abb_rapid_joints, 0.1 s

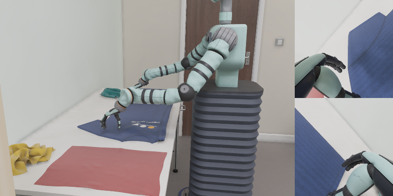R joints 32 39 -35 66 48 -51 39, 566 -324 854, 0 1 -100, 100 -1 0, 62, tips 13 2 104, 18 77 105, 4 77 105. L joints 29 25 -17 66 39 -60 31, 571 285 855, 0 0 -100, -100 1 0, 63, tips 13 -2 104, 18 -77 105, 4 -77 105. Torso joints 377. Base. Camera 186 1578 1359, 15 -96 -25, -99 -15 0
T_ROB_R: MoveAbsJ [32.3,38.6,-34.6,65.7,48.2,-51.0,39.1], vmax, fine, tool0;
T_ROB_R: g_MoveTo 62.1;
T_ROB_R: Set_thumb [12.5,2.0,104.5];
T_ROB_R: Set_index [17.7,76.7,105.2];
T_ROB_R: Set_middle [3.7,76.6,105.0];
T_ROB_L: MoveAbsJ [29.0,25.3,-17.3,66.2,38.6,-59.8,31.4], vmax, fine, tool0;
T_ROB_L: g_MoveTo 62.5;
T_ROB_L: Set_thumb [12.9,-1.9,104.1];
T_ROB_L: Set_index [17.5,-76.7,105.1];
T_ROB_L: Set_middle [3.6,-77.2,104.9];
Set_torso [376.9];
Set_base [0.0,0.0,0.0];

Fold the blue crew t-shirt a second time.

T_ROB_R: MoveAbsJ [32.2,38.4,-34.6,65.5,48.0,-50.8,39.1], vmax, fine, tool0;
T_ROB_R: g_MoveTo 61.8;
T_ROB_R: Set_thumb [12.5,2.2,104.5];
T_ROB_R: Set_index [17.5,76.8,105.2];
T_ROB_R: Set_middle [3.9,76.7,105.5];
T_ROB_L: MoveAbsJ [29.0,25.2,-17.4,66.0,38.5,-59.6,31.3], vmax, fine, tool0;
T_ROB_L: g_MoveTo 63.1;
T_ROB_L: Set_thumb [13.0,-1.2,104.3];
T_ROB_L: Set_index [17.6,-76.6,105.1];
T_ROB_L: Set_middle [3.4,-77.0,105.2];
